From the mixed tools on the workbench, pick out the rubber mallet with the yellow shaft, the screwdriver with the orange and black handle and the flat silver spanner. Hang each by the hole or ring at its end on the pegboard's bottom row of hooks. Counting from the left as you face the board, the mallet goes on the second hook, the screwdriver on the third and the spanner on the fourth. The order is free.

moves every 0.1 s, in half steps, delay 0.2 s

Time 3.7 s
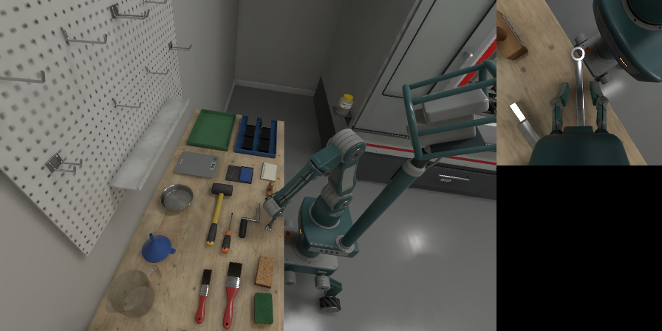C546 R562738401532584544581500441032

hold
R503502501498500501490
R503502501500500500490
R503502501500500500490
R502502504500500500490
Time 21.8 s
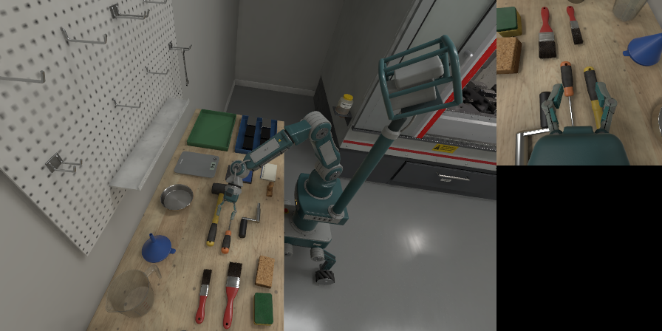C546 R499715371481563425402493519048

R511546461506488490500
R509530473504492494500
R505514488
hold
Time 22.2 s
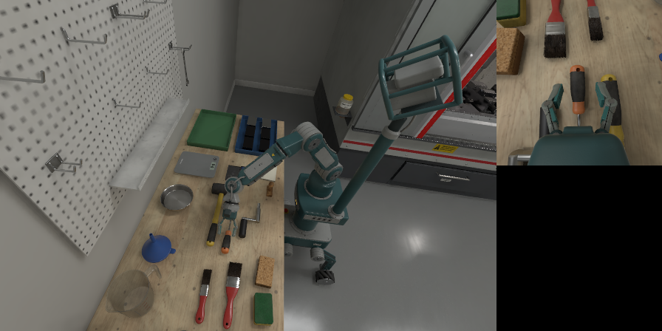C546 R501726361492568427401500510048

R503496501
hold
R503498501
R503508501
R503520501
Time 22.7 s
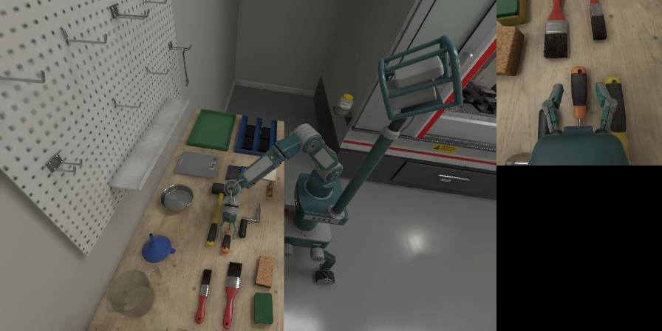C546 R501727361492568427401500510048

R503530501
R503536501
R503534501
R503528501
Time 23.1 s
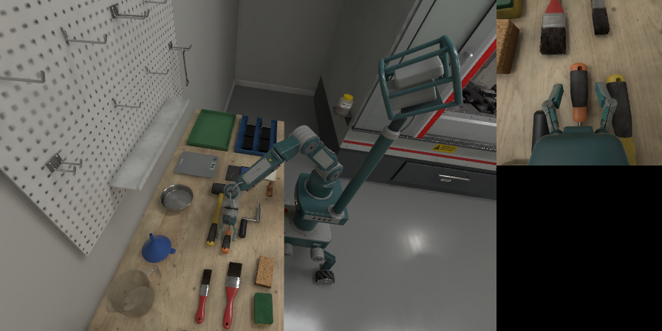C546 R502732361493568427401500510048

R503522501500502500500
R503514501
hold
hold
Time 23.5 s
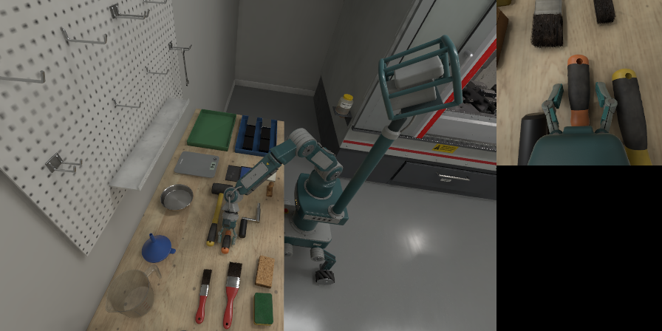C546 R502739360492568427401500511048

hold
hold
hold
R502496504
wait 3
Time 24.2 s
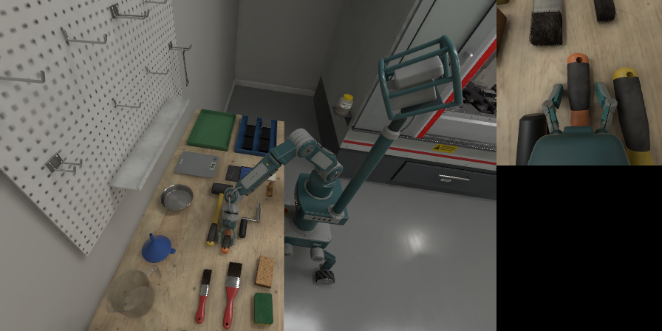C546 R502739361492568427401500511048

R501498502500500500460
R501498502500500500460
R502496504500500500460
R501498502500500500465
hold
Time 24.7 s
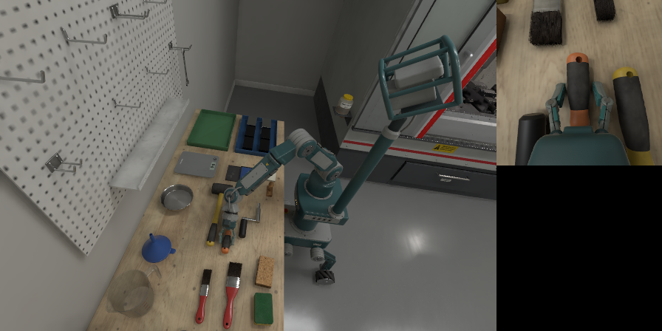C546 R502739361492568427401500511033

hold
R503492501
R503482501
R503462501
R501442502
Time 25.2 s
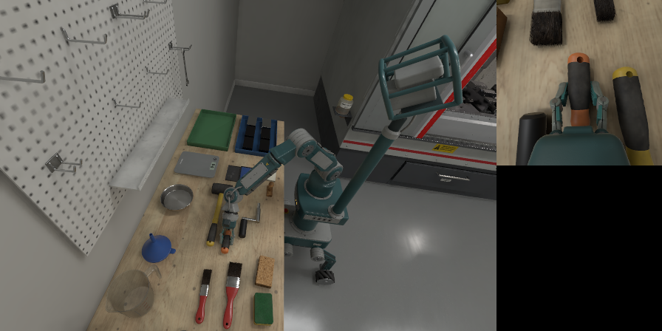C546 R502738361492568427401500511032

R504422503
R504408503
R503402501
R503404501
